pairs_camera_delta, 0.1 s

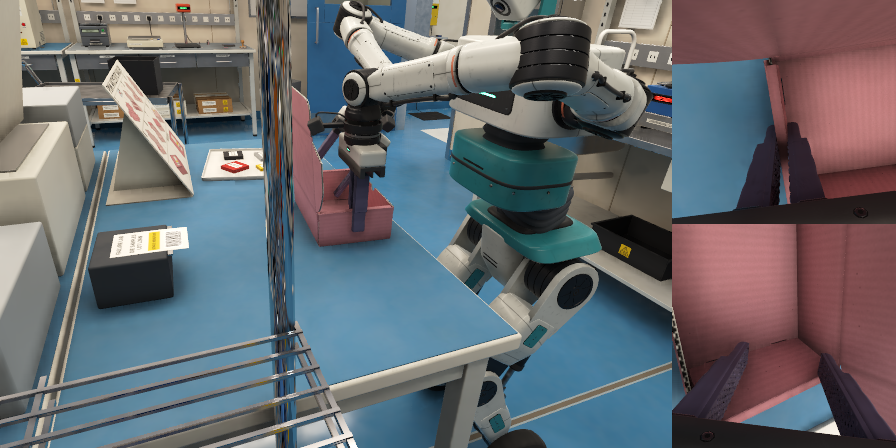R -28 -99 1037, -60 75 26, -79 -52 -31, 75. L 40 -2 875, -3 89 45, -28 -44 85, 9. Base. Camera 431, 3 -89 -45

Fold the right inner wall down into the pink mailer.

R: position x=-5 y=+5 z=+16 rotation rx=+2.6 ry=+0.5 rz=+0.4 grip=+1 | L: position x=+1 y=+9 z=-2 rotation rx=-0.3 ry=-0.1 rz=-0.2 grip=-3
